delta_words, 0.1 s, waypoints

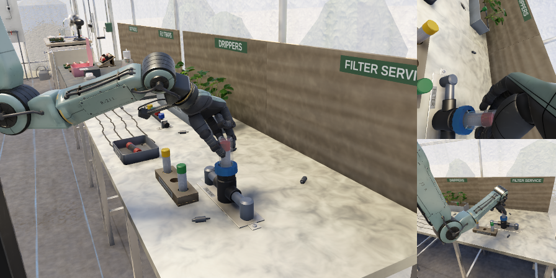R 22 345 868, 46 87 -18, 36 0 93, 31, tips 19 30 148, 31 80 150, 7 81 150, -14 51 67. Base. Camera 500, -2 35 94, 100 5 0

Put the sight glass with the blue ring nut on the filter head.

R right 0 open 2t500498500i500502500m500502500r500499500 B500500500
